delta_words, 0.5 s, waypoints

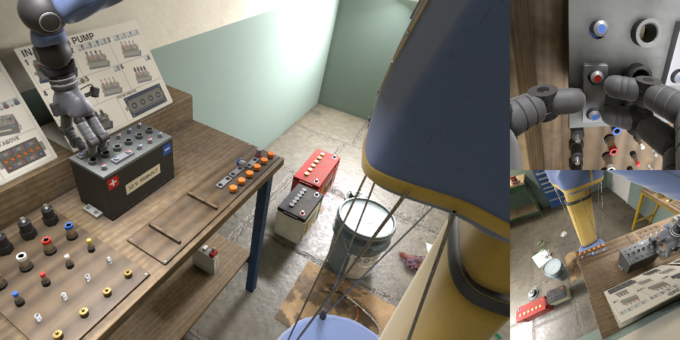R -398 579 786, 14 99 -8, 84 -16 -52, 15, tips 0 -20 158, 15 17 160, -15 17 161. Base. Camera 1565, 5 61 79, 100 -9 0

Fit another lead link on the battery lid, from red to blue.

R right 0 open 9t500496501i500506500m500506500 B500500500
